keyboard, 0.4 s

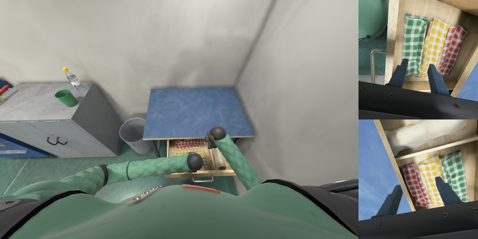R 210 788 367, -1 98 21, -1 21 -98, 68. L 74 819 238, -1 96 27, -2 -27 96, 41. Base. Camera 1655, 0 81 58, 100 0 0

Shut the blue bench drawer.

R> d23 r20 w16 i1 e3 j1 z8 L> d42 f5 s44 i3
